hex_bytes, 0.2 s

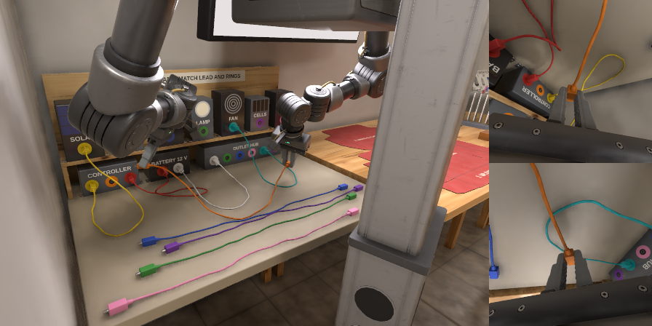R 150 365 906, 6 91 40, -88 -15 46, 14. L -263 308 752, -48 88 -8, -5 -11 -99, 14. Base. Camera 437, 1 38 93, 100 -2 0

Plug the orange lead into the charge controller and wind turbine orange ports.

88989975E73C8B6703FFF7EB7F082E8DD896946FFF800800800
